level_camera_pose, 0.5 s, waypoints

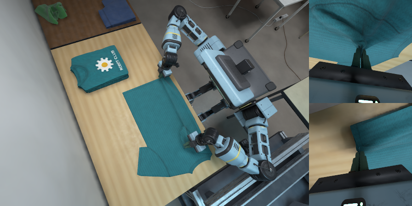R 162 967 550, -15 99 -8, 46 0 -89, 2. L 320 953 52, -37 91 -19, 47 0 -88, 5. Base. Camera 1005, 11 94 33, 99 -12 0
R540742387485599492546500411002 L580738263463591481547500412005 B500500500

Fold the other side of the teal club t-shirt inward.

R538744387491600496546500411000 L580743261465592482547500412006
